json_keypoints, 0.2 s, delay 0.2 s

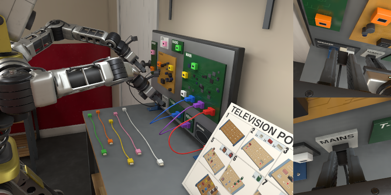R 666 25 95, 68 -12 -72, -19 -98 -1, 17. L 637 150 240, 69 -14 -71, -20 -98 0, 17. Base. Camera 21 -874 524, 50 79 -35, 85 -53 1
{"right": {"points": [584.1, 39.6, 182.0, 669.3, 42.8, 95.6, 662.4, 6.8, 95.3]}, "left": {"points": [553.5, 167.4, 324.4, 633.0, 132.3, 239.6, 640.4, 168.4, 239.6]}, "base": [0.0, 0.0, 0.000]}

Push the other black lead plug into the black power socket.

{"right": {"points": [586.2, 37.7, 180.1, 671.1, 31.8, 94.9, 667.3, 12.2, 94.8]}, "left": {"points": [554.8, 167.2, 323.5, 635.9, 140.4, 238.6, 639.9, 160.0, 238.6]}, "base": [0.1, -0.1, 0.000]}
